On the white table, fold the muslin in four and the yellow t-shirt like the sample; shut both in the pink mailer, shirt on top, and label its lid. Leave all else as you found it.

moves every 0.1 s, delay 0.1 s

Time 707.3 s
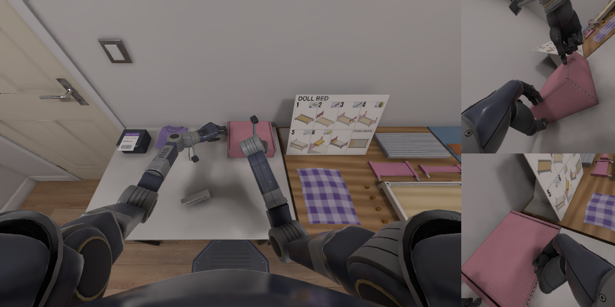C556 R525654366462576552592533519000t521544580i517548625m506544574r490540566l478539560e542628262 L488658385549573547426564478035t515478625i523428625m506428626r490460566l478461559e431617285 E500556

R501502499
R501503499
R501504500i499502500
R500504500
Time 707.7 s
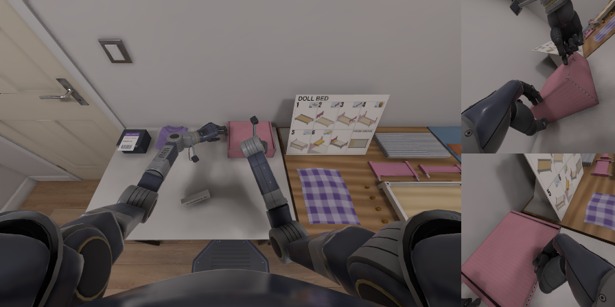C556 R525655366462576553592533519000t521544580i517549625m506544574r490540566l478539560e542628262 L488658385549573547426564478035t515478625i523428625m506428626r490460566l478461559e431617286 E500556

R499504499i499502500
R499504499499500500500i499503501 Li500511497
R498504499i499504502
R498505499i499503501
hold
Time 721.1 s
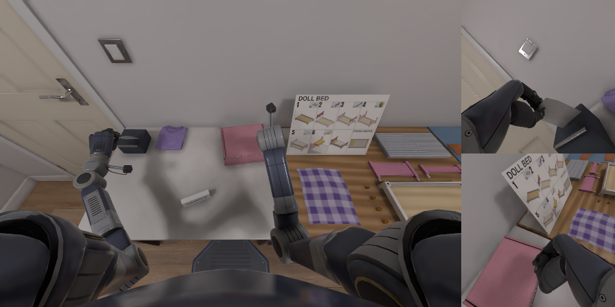C556 R535633357462576552593533519000t521544580i517548625m506544574r490540566l478539560e543629261 L377632362477560576493577437000t515459624i524448625m507449625r490457556l478458551e430629246 E500556

L526489500500512500500
L531489500500512500500
L535490500500512500500
L538493501500513500500
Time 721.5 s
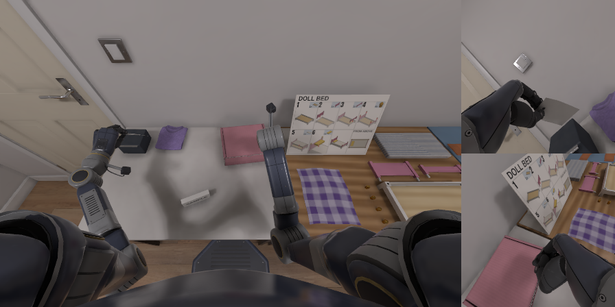C556 R535633357462576552593533519000t521544580i517548625m506544574r490540566l478539560e543629261 L388627363490560580483578440000t515459624i524448625m507449625r490457556l478458551e430629245 E500556

L538494502500513500500e499500498
L537495502500512500500e498500499
L536496502500512500500e499500500
L535498502500512500500e498499502
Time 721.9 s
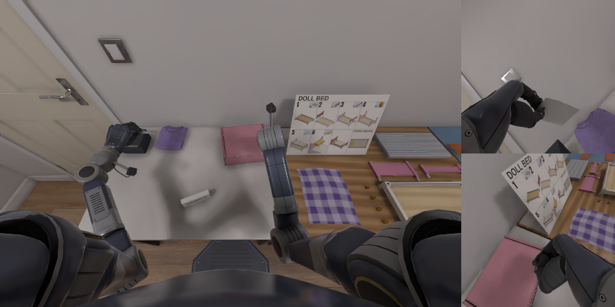C556 R535633357462576552593533519000t521544580i517548625m506544574r490540566l478539560e543629261 L404624364505560580472578444000t515459624i524448625m507449625r490457556l478458551e431629245 E500556

L533498502500511500500e497499502
L532498502500511500500
L532499503500511500500
L532500504500511500500
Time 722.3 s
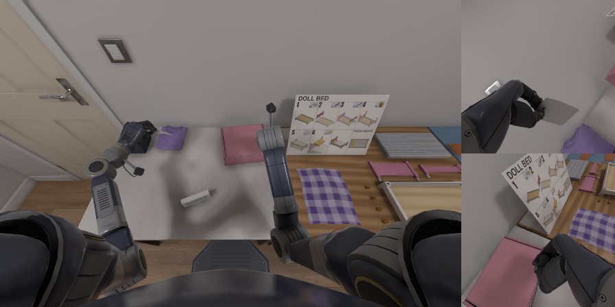C556 R535633357462576552593533519000t521544580i517548625m506544574r490540566l478539560e543629261 L420624365518560578462577449000t515459624i524448625m507449625r490457556l478458551e430629246 E500556

L533500504501512500500
L532499504501511500500
L531499505500511500500
L532499505500511500500
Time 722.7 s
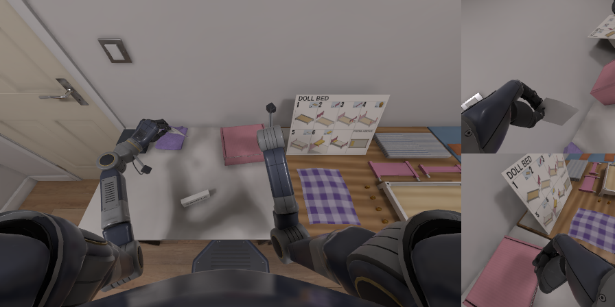C556 R535633357462576552593533519000t521544580i517548625m506544574r490540566l478539560e543629261 L434624367531560574454578457000t515459624i524448625m507449625r490457556l478458551e427628249 E500556

L532499505500511500500e487495511
L533499505500511500500e487494513
L532500505500511500500e490494515
L533499504500511499500e492494517
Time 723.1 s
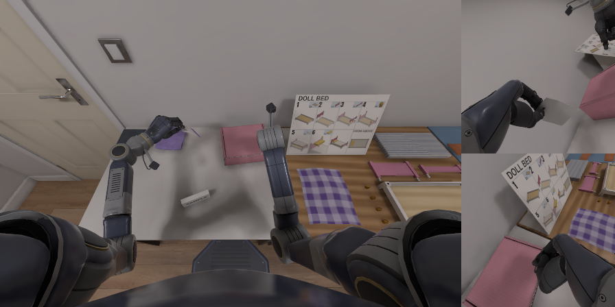C556 R535633357462576552593533519000t521544580i517548625m506544574r490540566l478539560e543629261 L448624369543560567447577465000t515459624i524448625m507449625r490457556l478458551e422626254 E500556

L532499504500510500500e493494517
L532500504500509500500e495495518
L532500504500509500500e497495518
L533500504500508500500e499495518
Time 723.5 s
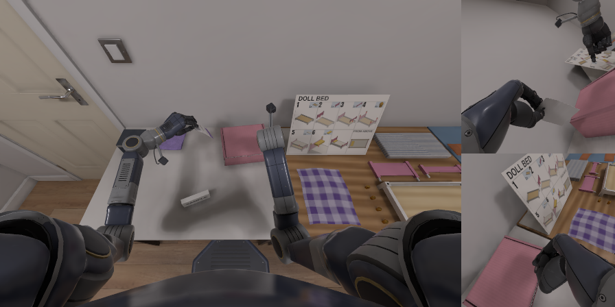C556 R535634357462576552593533519000t521544580i517548625m506544574r490540566l478539560e543629261 L463624371553560559443577473000t515459624i524448625m507449625r490457556l478458551e419624261 E500556

L533500503501507500500e501495517
L533501503501507500500e502495517
L532502503500507500500e503494519
L532503503500507500500e504494520
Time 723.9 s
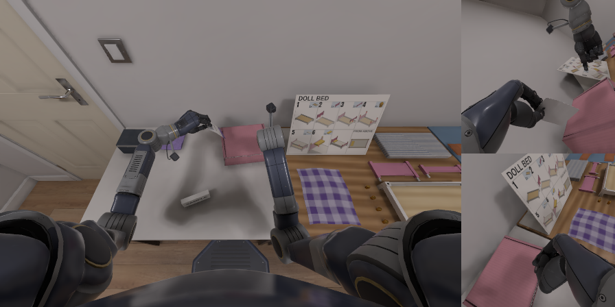C556 R535633357462576552593533519000t521544580i517548625m506544574r490540566l478539560e543629261 L477625373560560553440577480000t515459624i524448625m507449625r490457556l478458551e419622268 E500556

L532503503500507500500
L531503503500507500500
L528502502500506500500
L524502502501505500500
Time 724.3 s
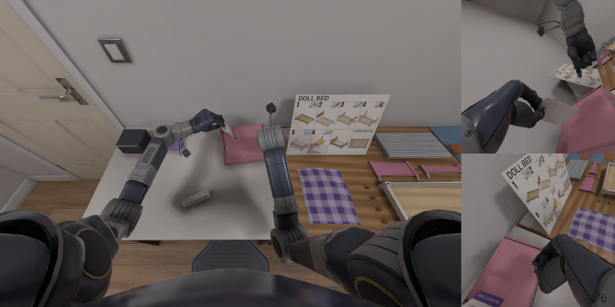C556 R535633357462576552593533519000t521544580i517548625m506544574r490540566l478539560e543629261 L492627375566560545438577486000t515459624i524448625m507449625r490457556l478458551e422619277 E500556

L521502501501504500500
L517501501500504500500
L513501500500503500500
L509501499500502500500
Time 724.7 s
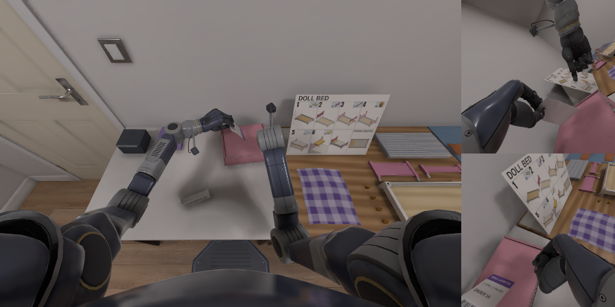C556 R535633357462576552593533519000t521544580i517548625m506544574r490540566l478539560e543629261 L501628376569560541437577491000t515459624i524448625m507449625r490457556l478458551e425617283 E500556

L506500499
hold
hold
hold
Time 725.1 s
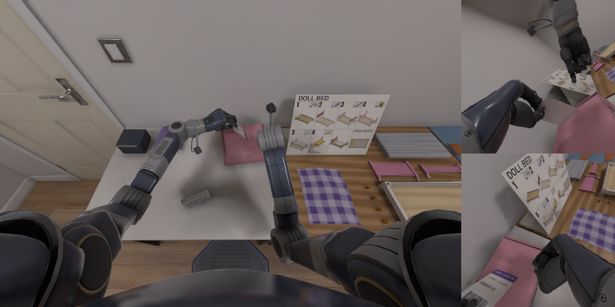C556 R535633357462576552593533519000t521544580i517548625m506544574r490540566l478539560e543629261 L504628376569560540437577492000t515459624i524448625m507449625r490457556l478458551e427616284 E500556

hold
hold
L500500499
hold
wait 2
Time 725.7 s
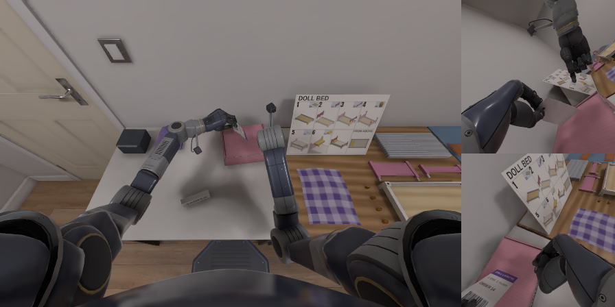C556 R535633357462576552593533519000t521544580i517548625m506544574r490540566l478539560e543629261 L504628376569560540437577492000t515459624i524448625m507449625r490457556l478458551e427616284 E500556

R501500500 L501499499
R502500502500499500500 L503499500
R504501504 L507499500
R506502505500498500500 L509500501
R507503507501497500500 L512502502e503496507
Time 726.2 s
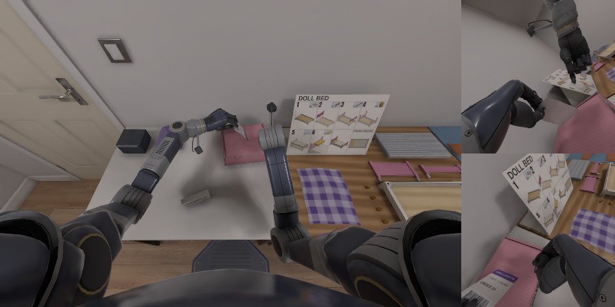C556 R536634358462577552592533520000t521544580i517548625m506544574r490540566l478539560e543629261 L505628376569560540437577492000t515459624i524448625m507449625r490457556l478458551e427616285 E500556

R507503508501497500500 L513503502
R506504509500496500500 L512504501
R505504509500496500500 L512504501
R504505509500497500500 L511505501
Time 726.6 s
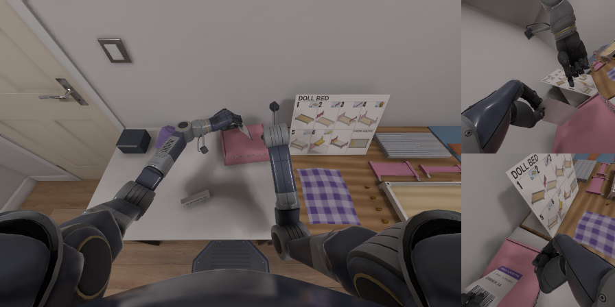C556 R538636362459576550591533524000t521544580i517548625m506544574r490540566l478539560e543628262 L510630377569560539437577492000t515459624i524448625m507449625r490457556l478458551e429615287 E500556

R502505509500497500500 L509505500
R501505509501497500500 L508507500
R499505509501497500500 L507509500
R497505508500497500500 L506511499
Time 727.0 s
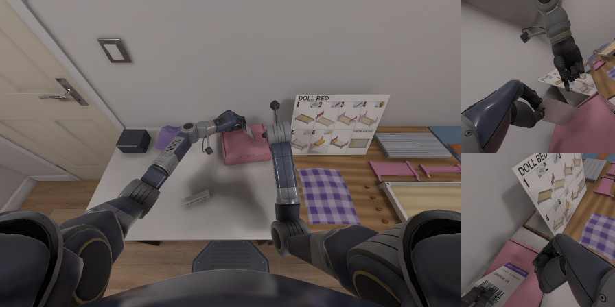C556 R539638367457576548590533529000t521544580i517548625m506544574r490540566l478539560e543628264 L514633378569560540437577492000t515459624i524448625m507449625r490457556l478458551e432615288 E500556

R495505508500497500500 L502511499
R494506508500497500500 L498511498
R494506509500497500500 L494510498
R493506508500497500500 L492509498
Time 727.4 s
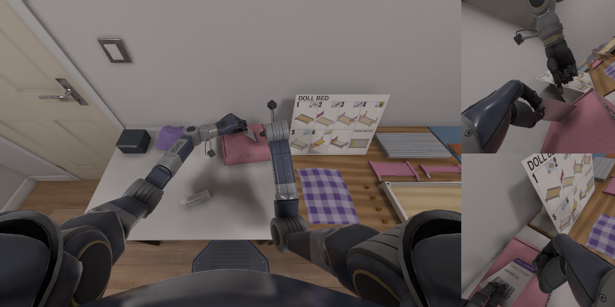C556 R537641371454576546588533533000t521544580i517548625m506544574r490540566l478539560e543627267 L515638378569560540437577492000t515459624i524448625m507449625r490457556l478458551e435616288 E500556

R493506507501498500500 L491510498
R493507506501498500500 L491510497
R493507506500498500500 L492510497
R493507505500498500500 L493510498
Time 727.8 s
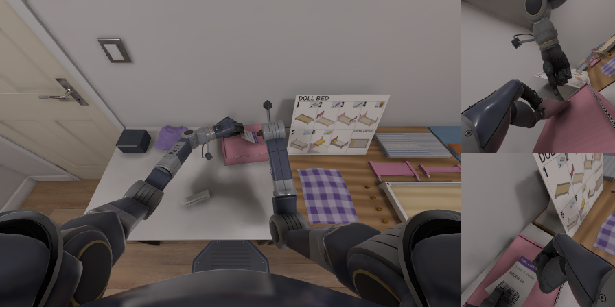C556 R534644374453576544587533537000t521544580i517548625m506544574r490540566l478539560e542626268 L512642377569560540437578492000t515459624i524448625m507449625r490457556l478458551e435616287 E500556

R493507504 L494511498
R493508503 L495511498
R493508503 L495511498
R494507502 L496509498
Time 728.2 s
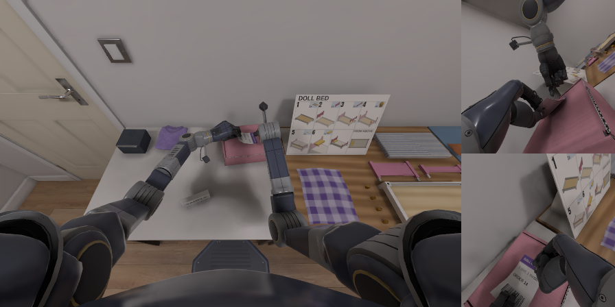C556 R531647377452576543586533538000t521544580i517548625m506544574r490540566l478539560e542626269 L509647377569560540437577492000t515459624i524448625m507449625r490457556l478458551e435617287 E500556

R495506501 L498507499
R497504500 L499505499
R498502500 L500503499
hold
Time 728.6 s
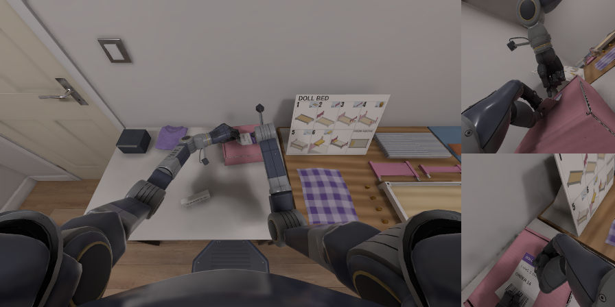C556 R529650378452576544586533538000t521544580i517548625m506544574r490540566l478539560e541626270 L508651377569560540437578492000t515459624i524448625m507449625r490457556l478458551e436616288 E500556

hold
hold
hold
R501500499
R501505499
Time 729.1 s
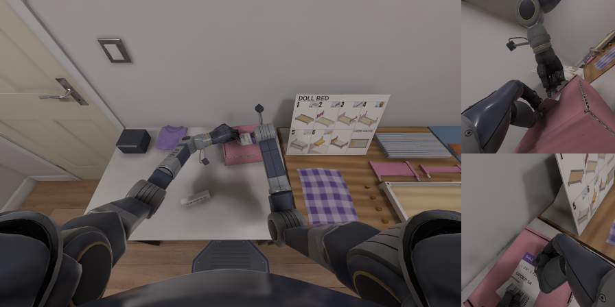C556 R529651378452576544586533538000t521544580i517548625m506544574r490540566l478539560e541626270 L508652377569560540437577492000t515459624i524448625m507449625r490457556l478458551e437616288 E500556

R500509499
R500510499
R500509498
R500508498
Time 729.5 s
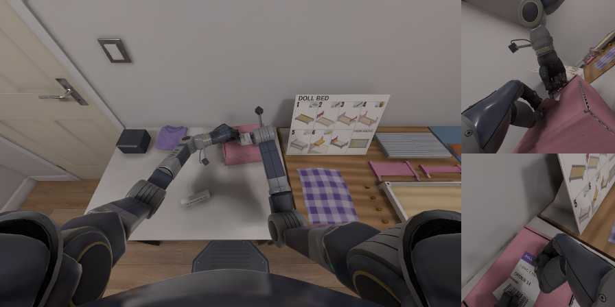C556 R529654378452576544586533538000t521544580i518548625m506544574r490540566l478539560e541626269 L508652377569560540437577492000t515459624i524448625m507449625r490457556l478458551e437616288 E500556

Lt501489496i499504498m498508496
Ri499503501 L500500499
Ri499504501
Ri498505502 Lm500507497
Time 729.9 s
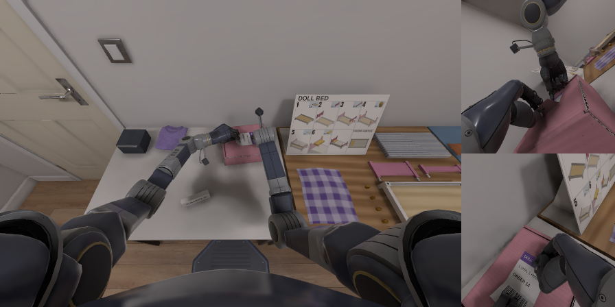C556 R529654379452576545587532538000t521544580i518545623m506544574r490540566l478539560e541626269 L508652377569560540437577492000t514459624i523448625m506449625r490457556l478458551e437616289 E500556

hold
hold
Lm499508496
Ri499504502
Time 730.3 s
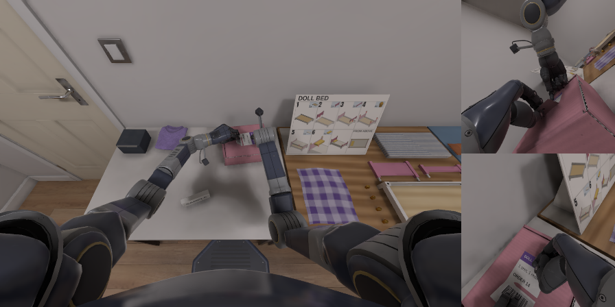C556 R529655379452576545587532538000t521544580i518545623m506544574r490540566l478539560e541626269 L508652377569560540437577492000t515460624i523448625m506449625r490457556l478458551e437616288 E500556

Ri499505502
Ri498507502
R499506498i498508503
hold
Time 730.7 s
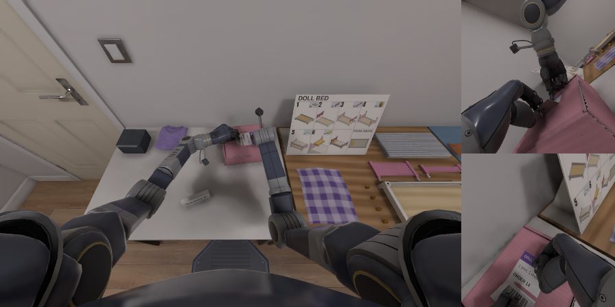C556 R529655379452576545586532538000t521544580i518545623m506544574r490540566l478539560e541626269 L508652377569560540437577492000t515460624i523449625m505449625r490457556l478458551e437616289 E500556

Ri498509503 Lt501491497i500503499m500505497
R498505497i498510503 L499498499t500497499i500501500m500502499
Lt500501500i500499500m500499500
R499506498i498511503 L498497499t500502500i500498500m500498500
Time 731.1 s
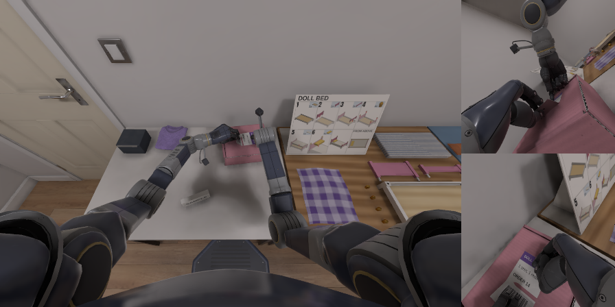C556 R529655379452575545586532538000t521544580i518545623m506544574r490540566l478539560e541626269 L508652377569560540437577492000t515460624i524448625m505448625r490457556l478458551e436616289 E500556

Ri498510503 L496497499t500503500i500496500m500496500
L494497499t500503499i500495500m500495500e494497502
Ri497511503 L492497499t499502499i500496500m500494500r500501502l500501501e493498501
Ri497513504 L487496498t499505499i500494500m500493500r500504504l501503503
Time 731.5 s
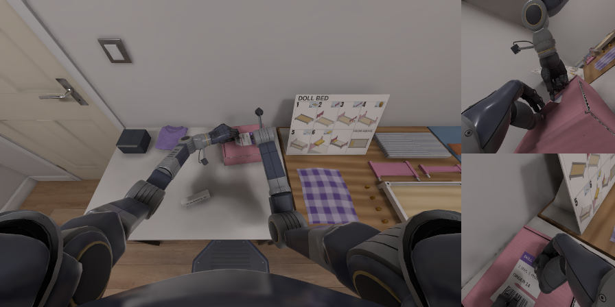C556 R529655379452575544586533539000t521544580i518544623m506544574r490540566l478539560e541626269 L507651377569560539437577492006t516465624i524445625m505445625r490457556l478458551e435616288 E500556

Ri497515504 L482495497t498505500i500495501r500502506l501502505
L480493496t498504500i500496501m501497500r500501503
Ri497516505 L480491496t498503500i500497501m501498500r500500502
Ri497515504 L480490495i500498500r500500502l500500502
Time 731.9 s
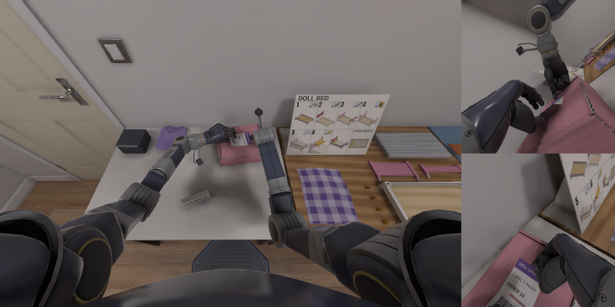C556 R528655378451575544586533539000t521544580i518544623m506544574r490540566l478539560e541626269 L501650376569560540437577492019t516472625i524439626m506438625r490459561l479461556e432617286 E500556

R502506498i497517504 L481490493t498503500i500498500m500498500
Ri497514504r500501501 L480487493r500500502l500500502
R503506497i497515504 L481486493t496503499i500498500m500498500r500500502l500500502
L482486492t496502499m500499500r500500502
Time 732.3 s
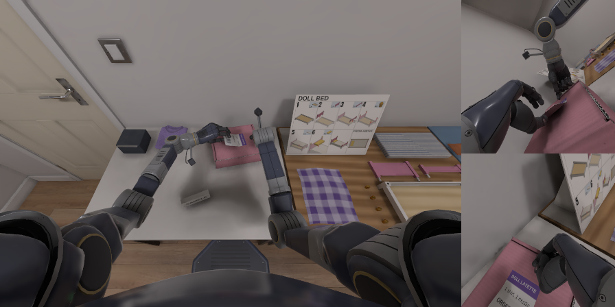C556 R528655379452576544586533539000t521544580i518545623m506544574r490540566l478539560e541626269 L493646374569560540437578492023t517474625i524436626m506436625r490459563l478461558e427618282 E500556

Ri497516504 L482487491t496501499i500498500m500499500r500500502
R503506498i496518504 L482486491m500499500e488500490
L486488490e489500491
Ri496518504 L488490490m500499500
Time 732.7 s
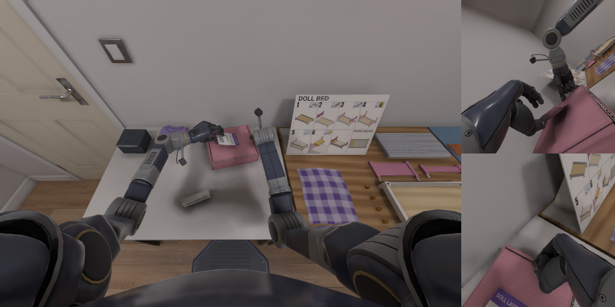C556 R528655379452575544586532539000t521544580i517546624m506544574r490540566l478539560e542626269 L486640370569560540437578492027t513476624i524434626m506435625r490460566l478461559e423620277 E500556

L490491491t501498500i500499500m500499500
L493492494
L496495496t502498501
R502507498i497516504 L499497498t502498501
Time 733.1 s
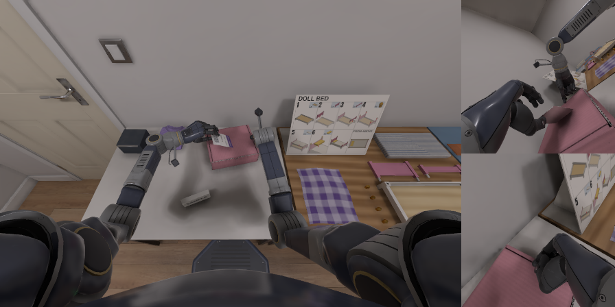C556 R529655379452575545586532539000t521544580i517547624m506544574r490540566l478539560e542626270 L481636367569560540437577492026t513474624i524433626m506433625r490460566l478461559e421621273 E500556

R502506498 L500499499
hold
hold
hold
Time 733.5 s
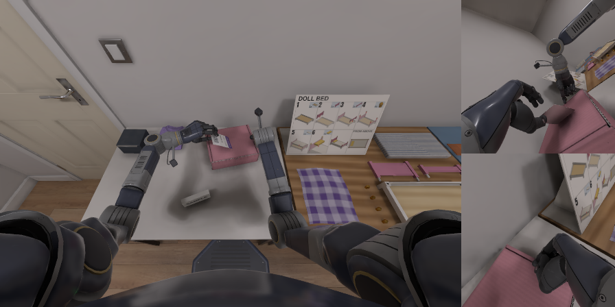C556 R528655379452576544586532539000t521544580i517547624m506544574r490540566l478539560e542626269 L480636366569560540437577492025t515473625i524433626m506433625r490460566l478461559e421621272 E500556

hold
L502500500
Ri497515503 L502500501
Ri497514503
Ri497515503
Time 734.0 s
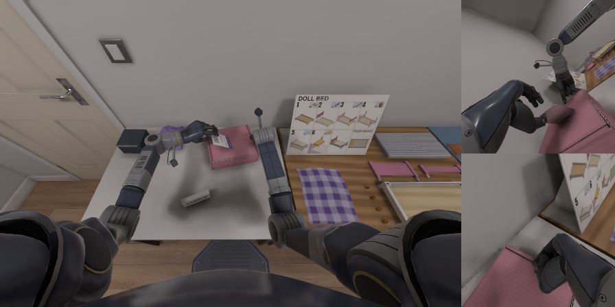C556 R528654379452576544586532539000t521544580i517547624m506544574r490540566l478539560e542626270 L481636367569560540437578492024t515472625i524433626m506433625r490460566l478461559e421621272 E500556

R503506498i497516504 Lt501501500
Ri497514504
Ri497513504 L501500499t500498499i500502499m500501499
Ri497511504 L500501499t500493498i500504499m500503499r500500499l501500499
